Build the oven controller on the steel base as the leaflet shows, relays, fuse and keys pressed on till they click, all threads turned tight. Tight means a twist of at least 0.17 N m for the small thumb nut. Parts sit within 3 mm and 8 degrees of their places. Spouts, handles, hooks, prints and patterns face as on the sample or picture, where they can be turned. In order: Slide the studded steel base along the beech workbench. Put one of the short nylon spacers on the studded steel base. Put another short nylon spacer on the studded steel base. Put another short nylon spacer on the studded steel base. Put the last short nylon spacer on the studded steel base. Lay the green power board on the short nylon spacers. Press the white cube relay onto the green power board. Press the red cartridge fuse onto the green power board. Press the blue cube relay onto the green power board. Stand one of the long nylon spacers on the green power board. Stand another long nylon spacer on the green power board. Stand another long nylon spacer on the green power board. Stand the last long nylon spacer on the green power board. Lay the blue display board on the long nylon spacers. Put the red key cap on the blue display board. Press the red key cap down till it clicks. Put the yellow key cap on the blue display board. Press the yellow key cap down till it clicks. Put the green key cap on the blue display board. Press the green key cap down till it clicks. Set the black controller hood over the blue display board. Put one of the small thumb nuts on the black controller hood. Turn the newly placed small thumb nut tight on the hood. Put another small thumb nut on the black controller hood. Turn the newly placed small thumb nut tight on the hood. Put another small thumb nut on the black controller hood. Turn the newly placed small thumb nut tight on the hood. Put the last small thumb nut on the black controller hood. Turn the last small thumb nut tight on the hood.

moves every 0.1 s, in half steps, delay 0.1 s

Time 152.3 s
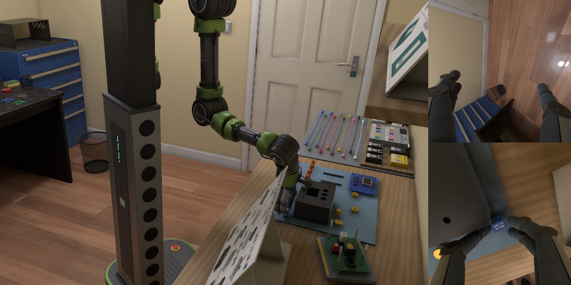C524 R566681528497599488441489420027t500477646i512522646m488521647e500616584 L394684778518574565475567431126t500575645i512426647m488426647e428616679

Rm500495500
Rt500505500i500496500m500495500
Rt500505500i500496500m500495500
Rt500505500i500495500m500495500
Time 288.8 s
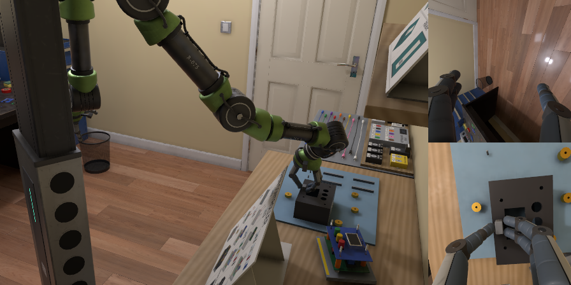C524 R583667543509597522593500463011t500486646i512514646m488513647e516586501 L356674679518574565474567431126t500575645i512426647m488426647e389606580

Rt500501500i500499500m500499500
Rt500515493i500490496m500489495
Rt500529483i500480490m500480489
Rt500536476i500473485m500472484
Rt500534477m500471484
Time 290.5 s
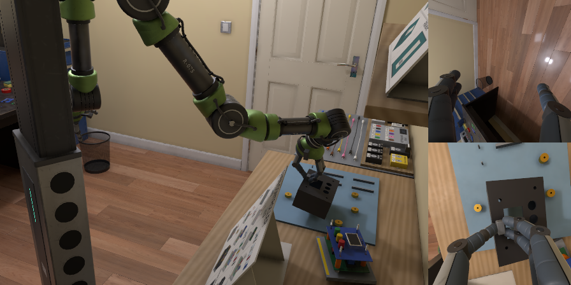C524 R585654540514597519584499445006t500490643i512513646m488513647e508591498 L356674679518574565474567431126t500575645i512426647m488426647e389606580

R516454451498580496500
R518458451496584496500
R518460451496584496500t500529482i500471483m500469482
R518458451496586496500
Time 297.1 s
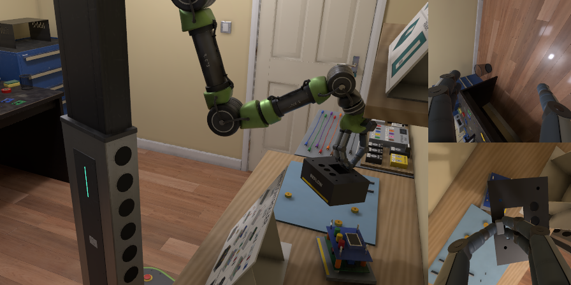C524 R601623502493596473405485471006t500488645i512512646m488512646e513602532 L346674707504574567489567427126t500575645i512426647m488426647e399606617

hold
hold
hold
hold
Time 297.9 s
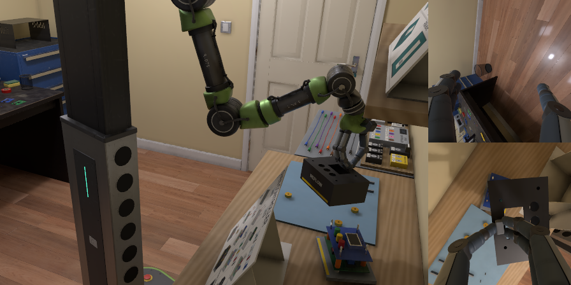C524 R601623502493596473405485471006t500488645i512512646m488512646e513602532 L346674707504574567489567427126t500575645i512426647m488426647e399606617

E407506
E429505
hold
hold
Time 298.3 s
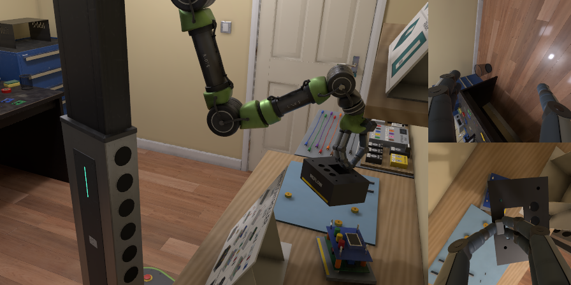C524 R601623502493596473405485471006t500488645i512512646m488512646e513602532 L346674707504574567489567427126t500575645i512426647m488426647e399606617

hold
hold
hold
hold
R499500496
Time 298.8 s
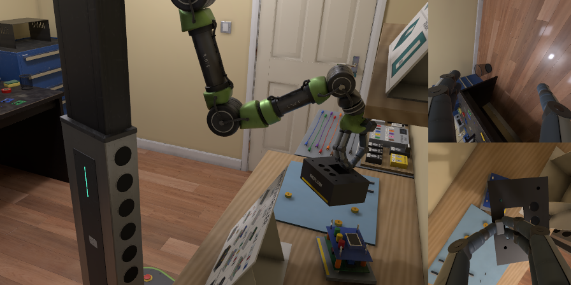C524 R601623502493596473405485471006t500488645i512512646m488512646e513602532 L345674707504574567489567427126t500575645i512426647m488426647e399606617

R504508486500506500500
R511518469500512500500
R523538440500524500500
R534556414500532500500
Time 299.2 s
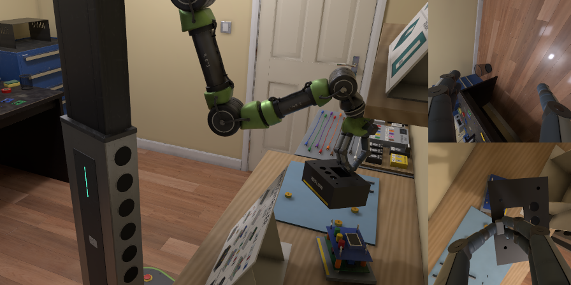C524 R603626497491596473404485477006t500488645i512512646m488512646e514602531 L345674707504574567489567427126t500575645i512426647m488426647e399606617

R541568397500540500500
R543568397498540501500
R536556413498534501500
R525538438497524499500
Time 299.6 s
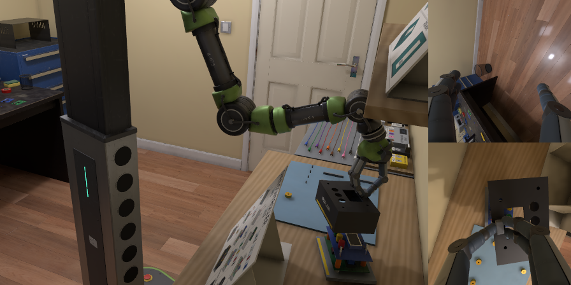C524 R610638480484596476401484500006t500488645i512512646m488512646e523598525 L346674707504574567489567427126t500575645i512426647m488426647e399606617

R511520467
R502506487m500467478
hold
R498496501500500500500
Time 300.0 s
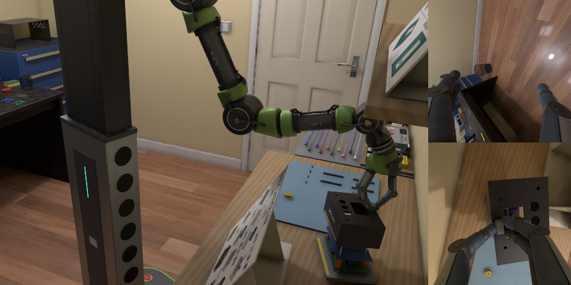C524 R612641476484596476401485505006t500488645i512512646m488512646e525597523 L346674707504574567489567427126t500575645i512426647m488426647e399606617

hold
hold
R498506501501502496500
R498516501501502491500
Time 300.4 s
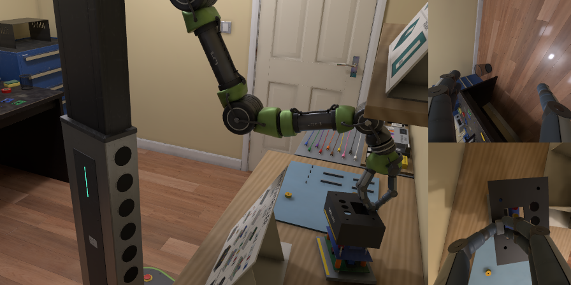C524 R612641476484596477401485506006t500488645i512512646m488512646e525597523 L346674707504574567489567427126t500575645i512426647m488426647e399606617

R498532501501502491500
R498544501502502493500
R498554501
R498556501
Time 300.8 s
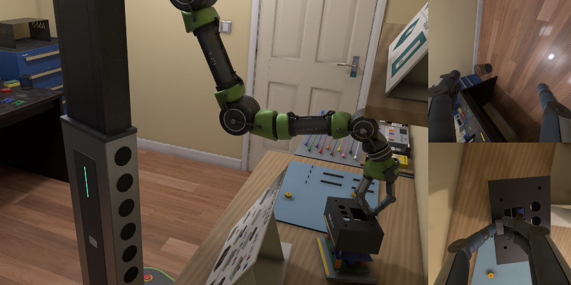C524 R612648477488597478401489507006t500488645i512511646m488511646e522598524 L345674707504574567489567427126t500575645i512426647m488426647e399606617

R498548501t500529484
R498536501
R498526501
R497520499
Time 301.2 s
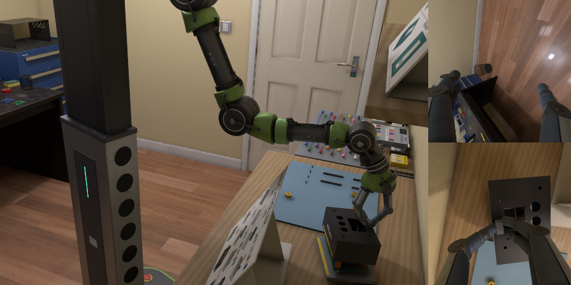C524 R613656477488597478401489507006t500488645i512511646m488511646e522598524 L346674707504574567489567427126t500575645i512426647m488426647e399606617

R497514499
R497512499
R498510501
R498508501
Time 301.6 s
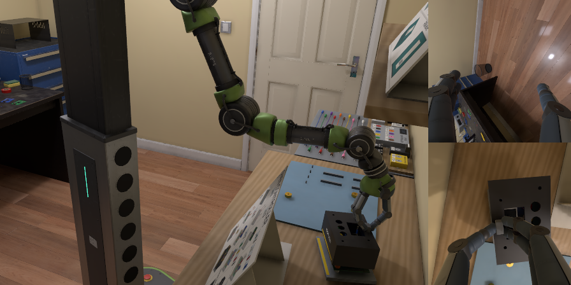C524 R613659477488597478401490507006t500488645i512511646m488511646e522598524 L346674707504574567489567427126t500575645i512426647m488426647e399606617

R498504501
hold
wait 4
R496498501
hold
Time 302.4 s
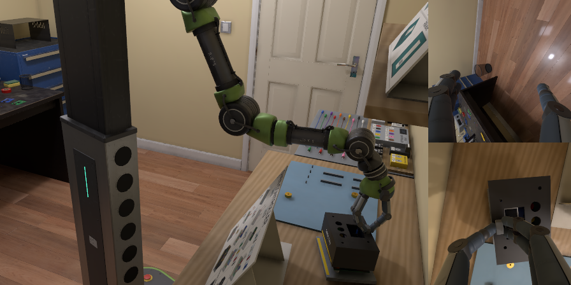C524 R613660477488597478401490507006t500488645i512511646m488511646e522598524 L346674707504574567489567427126t500575645i512426647m488426647e399606617

hold
hold
R496502501501498497500
R494506502500498494500
R494514502502498493500
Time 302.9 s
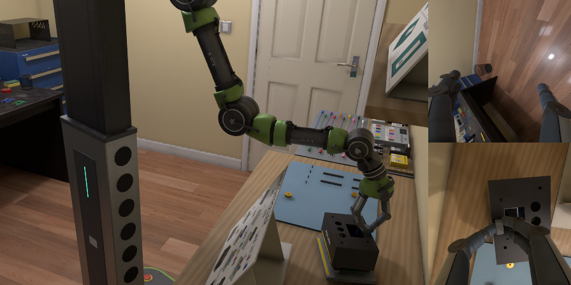C524 R612660477490597478401491506006t500488645i512511646m488511646e521599524 L346674707504574567489567427126t500575645i512426647m488426647e399606617

R494518502
R496520501501500497500
R497522503
R497520503
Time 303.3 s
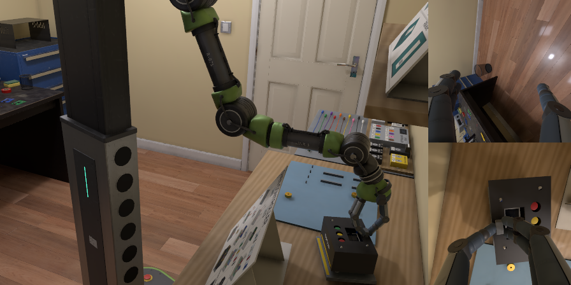C524 R612664477492597478400494506006t500488645i512511646m488511646e520599524 L346674707504574567489567427126t500575645i512426647m488426647e399606617

R497516503
hold
hold
hold
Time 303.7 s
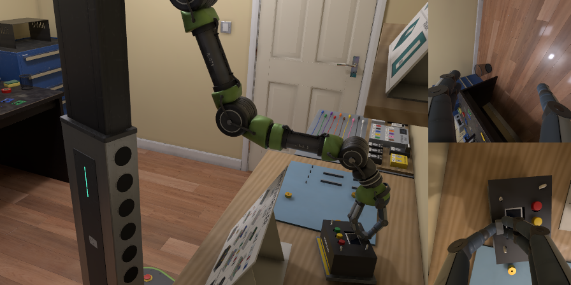C524 R612666477493597478400494506006t500488645i512511645m488511645e520599524 L346674707504574567489567427126t500575645i512426647m488426647e399606617

Ri500471482m500469480
hold
R499500503t500522489i500477487m500476486
Rt500508497i500492496m500491496
Rt500499500i500501500m500501500
Rt500498500i500502500m500502500
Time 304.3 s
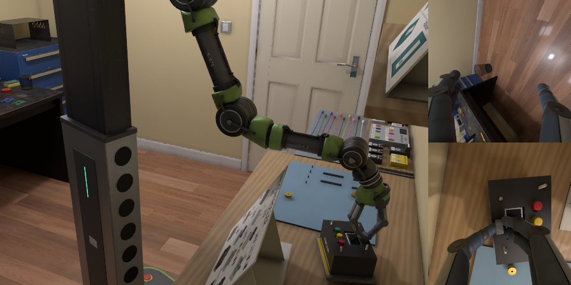C524 R612666477493597478400494506008t500487645i512512646m488511646e520599524 L345674707504574567489567427126t500575645i512426647m488426647e399606617

Rt500497500i500502500m500503500
R498500501
R498496501i500501500m500501500
R497484499
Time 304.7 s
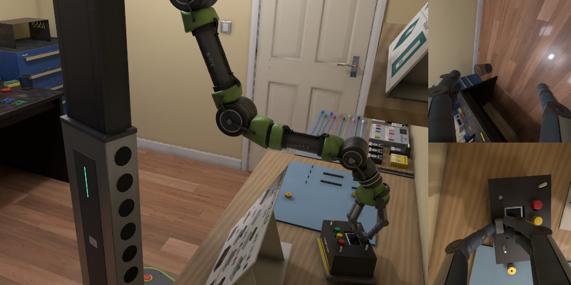C524 R612666477492597478400493506013t500484645i512514646m488514646e520599524 L345674707504574567489567427126t500575645i512426647m488426647e399606617

R495468504t500496500i500505500m500505500
R490452516501496497500t500491500i500509500m500509500
R482448535504492499500i500508501m500509501
R466466565506486498500i500506501
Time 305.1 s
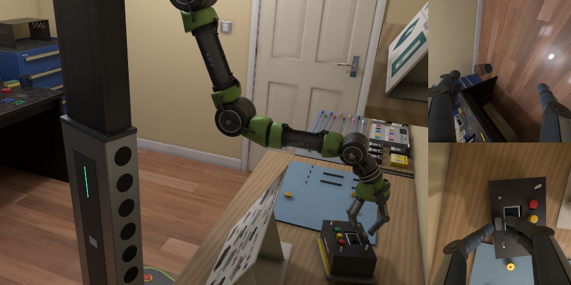C524 R611661479493597479400494505025t500478645i512520646m488520646e517600526 L346674707504574567489567427126t500575645i512426647m488426647e399606617

R454492589508480498500
R444516609508476500500
R440526617510474499500
R439530620510474499500
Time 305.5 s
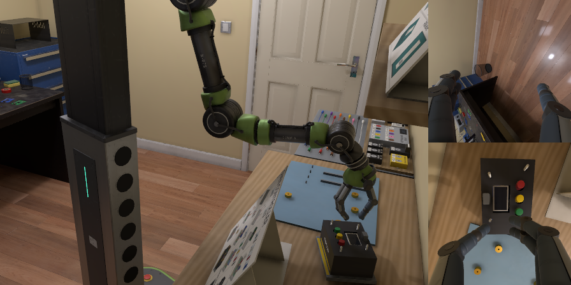C524 R604659494497598482400495493032t500475645i512524647m488524647e505604533 L345674707504574567489567427126t500575645i512426647m488426647e399606617

R439534620512472498500
R441532621512472498500
R439534621513472500500
R439532621511474501500
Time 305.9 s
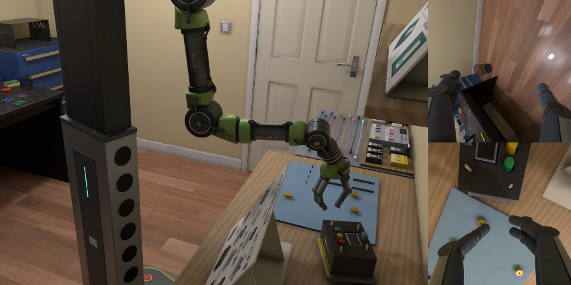C524 R594665516500599488403497476032t500475645i512524647m488524647e491606538 L345674707504574567489567427126t500575645i512426647m488426647e399606617

R439534621511474501500
R441532621511474501500
R440532619513474500500
R444532616511474503500
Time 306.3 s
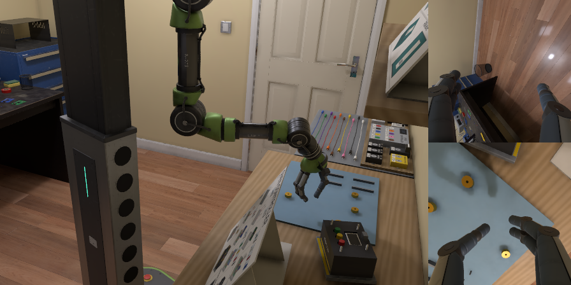C524 R583671537501600493408498461032t500475645i512524647m488524647e480606539 L345674707504574567489567427126t500575645i512426647m488426647e399606617

R446530609511474503500
R456524589509480503500
R469518562507486502500
R483510533
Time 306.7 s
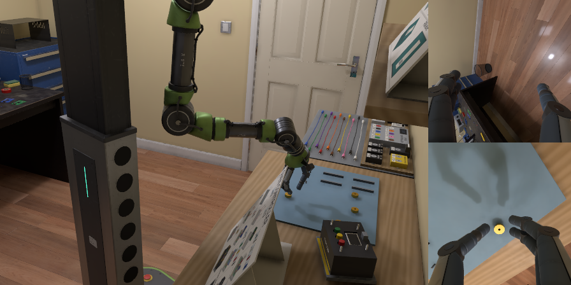C524 R575675556500600499414499448032t500475645i512524647m488524647e475605537 L345674707504574567489567427126t500575645i512426647m488426647e399606617

hold
hold
R501500497502500499500
hold
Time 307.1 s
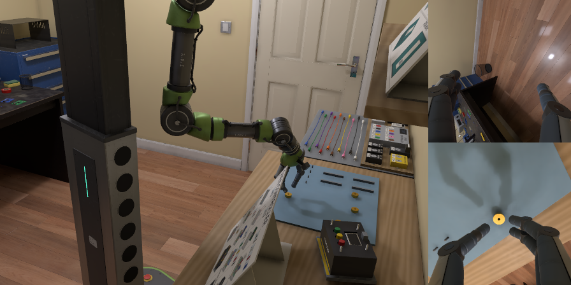C524 R573676558500600500416500446032t500475645i512524647m488524647e475605537 L345674707504574567489567427126t500575645i512426647m488426647e399606617

hold
R501508497
R503516497
R505530496
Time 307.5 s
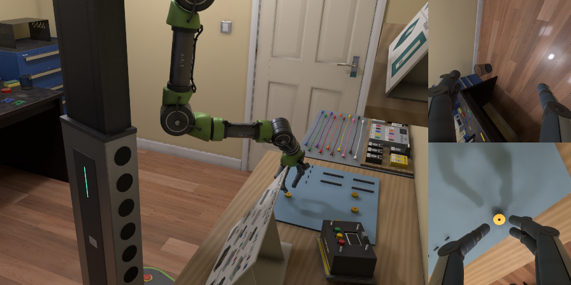C524 R573677558500600500416500446032t500475645i512524647m488524647e475605537 L345674707504574567489567427126t500575645i512426647m488426647e399606617

R506538498
R504534499
R502524499
R499512498499500498500
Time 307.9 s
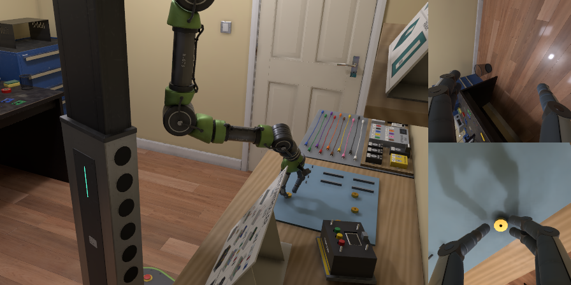C524 R574683558500600500416500446032t500475645i512524647m488524647e477606537 L345674707504574567489567427126t500575645i512426647m488426647e399606617

hold
hold
Rt500504500i500496500m500496500
Rt500511500i500488500m500488500
